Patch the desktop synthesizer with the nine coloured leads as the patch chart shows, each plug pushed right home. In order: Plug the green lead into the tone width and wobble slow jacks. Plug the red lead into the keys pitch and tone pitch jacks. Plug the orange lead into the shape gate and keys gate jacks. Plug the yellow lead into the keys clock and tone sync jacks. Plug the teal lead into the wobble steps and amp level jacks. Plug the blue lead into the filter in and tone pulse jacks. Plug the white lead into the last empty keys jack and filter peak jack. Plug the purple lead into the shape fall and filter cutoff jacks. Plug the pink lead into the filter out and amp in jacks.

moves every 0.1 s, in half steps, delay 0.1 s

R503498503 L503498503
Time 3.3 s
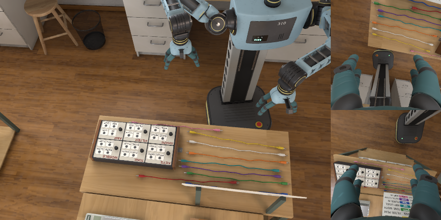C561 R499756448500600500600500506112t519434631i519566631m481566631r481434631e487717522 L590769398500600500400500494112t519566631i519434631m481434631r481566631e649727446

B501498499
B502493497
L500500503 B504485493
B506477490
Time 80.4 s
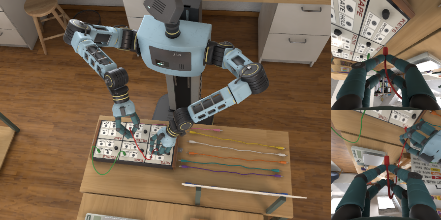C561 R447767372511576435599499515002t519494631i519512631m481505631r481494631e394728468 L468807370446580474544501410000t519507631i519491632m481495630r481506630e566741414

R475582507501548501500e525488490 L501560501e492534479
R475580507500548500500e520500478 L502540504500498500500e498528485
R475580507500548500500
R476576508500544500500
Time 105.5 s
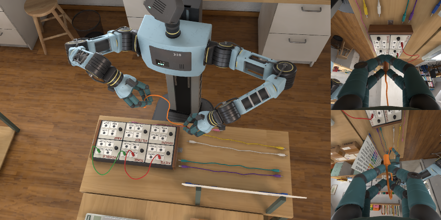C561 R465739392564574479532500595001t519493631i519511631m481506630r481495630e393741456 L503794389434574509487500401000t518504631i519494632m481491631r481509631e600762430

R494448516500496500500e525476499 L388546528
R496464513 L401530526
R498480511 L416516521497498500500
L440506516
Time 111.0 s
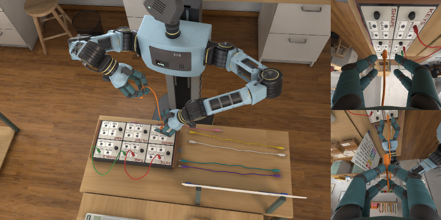C561 R464728395564574480530499595001t519493631i519511631m481506630r481495630e397736456 L476799395433574509487500401035t518526631i519474631m481474631r481526631e584754417

L502500507504500528500t500496500i500505500r500495500
L502500507506500535500t500499500
L503500506505500539500t500495499i500507498m500507498r500492498
L503500506505500539500t500499500i500502499m500502500r500497499
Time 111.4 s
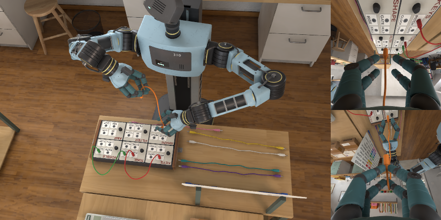C561 R464728395564574480530499595001t519493631i519511631m481506630r481495630e397736456 L475798396423563511487500401026t518522631i519480631m481479631r481521631e588760419

L503500506504500534500t500496499i500507498m500506498r500493498
L502500504503500527500t500501501i500498501m500498501r500503501
Li500497501m500498501
L500500503500500508500
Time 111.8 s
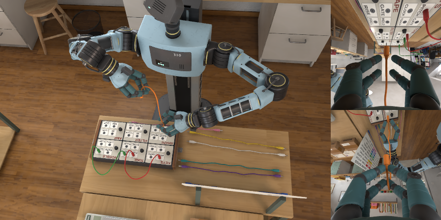C561 R465728395564574480530499595001t519493631i519511631m481506630r481495630e397736456 L476798396413547512486500401020t518519631i519483630m481482630r481517630e593767421

hold
hold
hold
L500500503t500495500i500504500m500505500r500495500
L503502503501498499500
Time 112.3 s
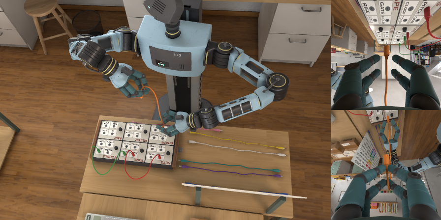C561 R464728395564574480530499595001t519493631i519511631m481506630r481495630e397736456 L476798396411545512487500401024t518520631i519480631m481480631r481520631e594769422

Lt500494500i500504500r500495500
Lt500494500i500504500m500505500r500495500
L500498503500500500500t500495500i500504500m500505500r500495500
Lt500494500i500504500r500495500
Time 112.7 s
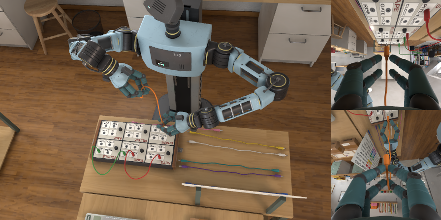C561 R464728395564574480530499595001t519493631i519511631m481506630r481495630e397736456 L476799396412545511487500401011t518513631i519485631m481486631r481514631e594769422

Lt500494500i500504500m500505500r500495500
Lt500494500i500504500m500505500r500495500
Lt500499500i500499500m500505500r500495500
Lm500505500r500495500
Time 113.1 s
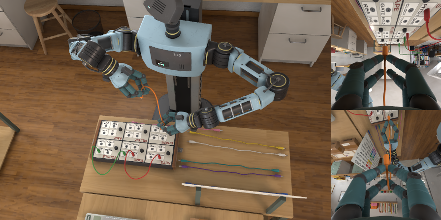C561 R464728395564574480530499595001t519493631i519511631m481506630r481495630e397736456 L476798396412545511487500401004t518508632i519488631m481491631r481509631e594769422

Lt500495498i500505498m500503498r500496498
Lt500492497i500511496m500507496r500492496
Lt500489495i500515494m500512493r500488493
hold
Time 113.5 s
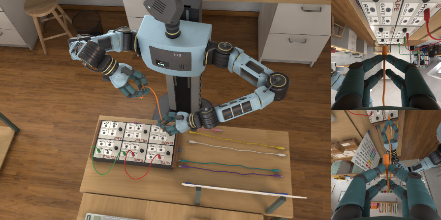C561 R464728395564574480530499595001t519493631i519511631m481506630r481495630e397736456 L476798396412545511487500401002t518506631i519488631m481493630r481506631e594769422

R499508499500504500500 L497502503500498497500
R498524490500512500500 L496504502499496489500m500511495
R495544479500522500500 L490508502499492480500
R493564469500532500500 L484510499499490472500
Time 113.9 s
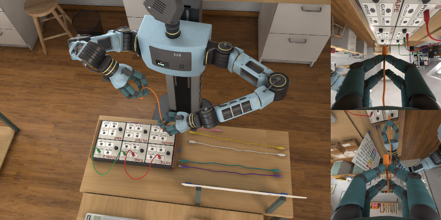C561 R464730395564574479532499595001t519493631i519511631m481506630r481495630e397737456 L476799396412547511488501401001t518506631i519488631m481494630r481505630e594768422

R491580459500540500500e464522513 L482512499498486463500e459434479
R492590455500544500500e465522514 L480514498498484458500e447422478
R492594452499548499500e469518513 L480518498498482458500
R492596452499548499500e476518508 L481524497498484458500
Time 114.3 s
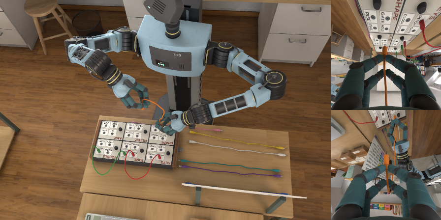C561 R463741388558574467550499586001t519493631i519511631m481506630r481495630e391740458 L474801396422562505495502400001t518506631i519488631m481494630r481505630e588759419

R493598451499550499500e485514505 L486538498498486466500
R493598451500550500500e494510500 L490556499497490476500
R495594452500548500500e501506496 L497566500
R495588455500544500500e508502491 L499564501
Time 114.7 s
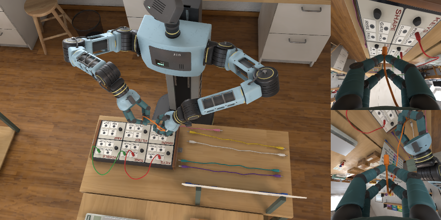C561 R462758379547574452572499569001t519493631i519511631m481506630r481495630e388743459 L471808395435576499503502400001t518505631i519488631m481494630r481505630e579750416

R497576462500538500500 L500550503500500497500
R497560470500530500500 L500530503
R496540480500522500500
R498522490
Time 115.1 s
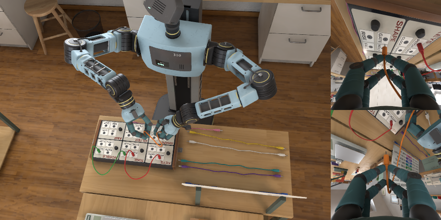C561 R461772371535574442587499550001t519493631i519511631m481506630r481495630e390743457 L471817395438578499504501400001t518505631i519488631m481494630r481505630e576751414

hold
hold
hold
hold
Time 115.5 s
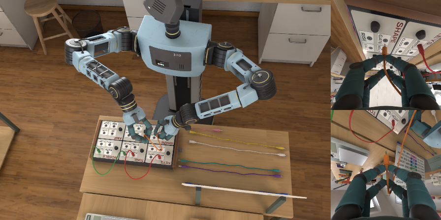C561 R461774370532574441588499547001t519493631i519511631m481506630r481495630e390743457 L471817395438578499504501400001t518505631i519488631m481494630r481505630e576751414

R500498503 L500502503498500496500
L499504501500500492500
L499506501499500489500
L499506501499500489500
L499510501498500490500
